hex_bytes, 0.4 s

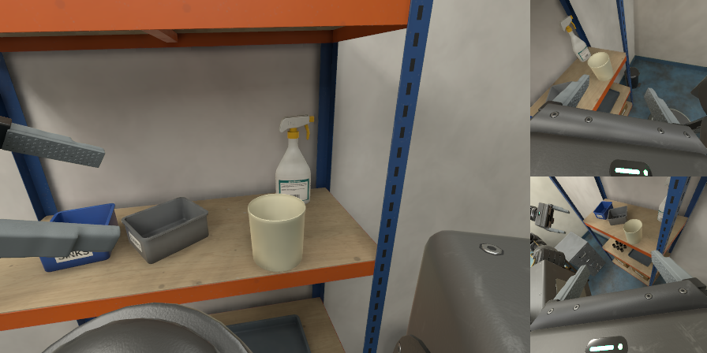R 319 -17 244, -72 55 43, 55 7 83, 110. L -156 99 226, 67 46 58, 45 37 -81, 98. Camera 407, -1 37 93, 100 4 0

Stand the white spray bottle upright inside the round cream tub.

8008007FF8008008000007D0578B2A8528A57602FF
